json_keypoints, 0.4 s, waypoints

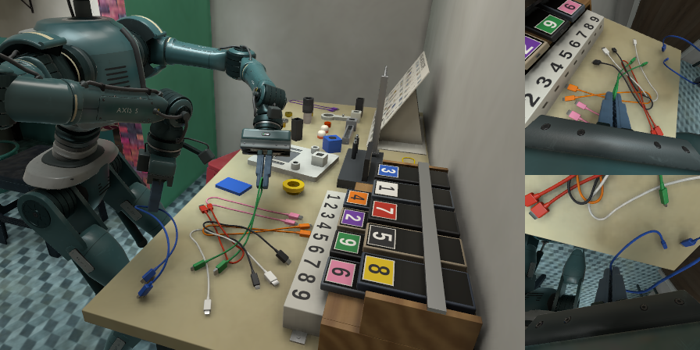R 295 -279 89, -24 -11 -96, 40 -92 1, 3. L 503 -168 105, 4 -70 -71, -100 -6 0, 3. Base. Camera 637 -912 503, -16 88 -45, 98 18 1
{"right": {"points": [323.4, -265.0, 205.0, 290.2, -268.4, 89.3, 299.1, -289.1, 89.5]}, "left": {"points": [497.3, -83.8, 189.7, 491.2, -169.0, 104.7, 513.9, -167.6, 104.7]}, "base": [0.0, 0.0, 0.000]}

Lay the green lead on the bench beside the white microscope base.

{"right": {"points": [312.1, -239.6, 148.9, 279.2, -243.7, 33.1, 287.4, -262.4, 33.3]}, "left": {"points": [497.2, -83.7, 189.8, 492.5, -168.8, 104.8, 512.5, -167.6, 104.8]}}
